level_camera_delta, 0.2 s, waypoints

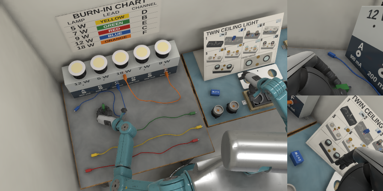R 489 1292 530, 2 100 -7, -27 8 96, 96, tips 15 -12 123, 21 106 124, 4 106 125. L -225 1434 475, -18 57 80, 98 0 21, 3, tips 17 -33 125, 16 -58 126, 6 -43 74. Base. Camera 1445, -1 93 36, 100 1 0

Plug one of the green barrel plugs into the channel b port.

R500500500 L500487499503503499497t501473489i504526488m500500497 B500500500
